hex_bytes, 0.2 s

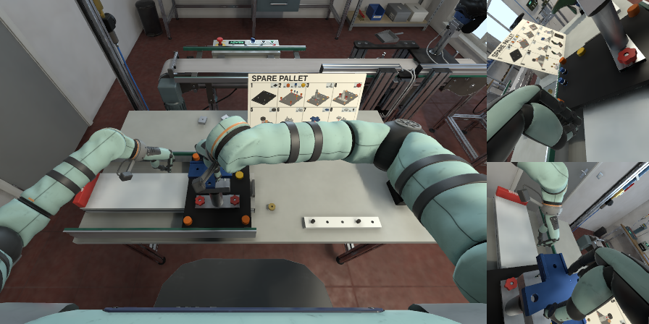R -81 445 288, 0 100 0, -59 0 81, 35, tips 13 6 105, 13 70 105, 5 38 53. L -248 599 384, 0 100 0, -87 0 -50, 0, tips 12 -35 100, 21 -40 105, 4 -40 105. Base. Head 0 54. Camera 718, 0 82 57, 100 0 0

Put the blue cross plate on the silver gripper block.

7FC800819800800800C18800800800800800800800800800800800800800800800FFF800800800800800800800800800800800800800800
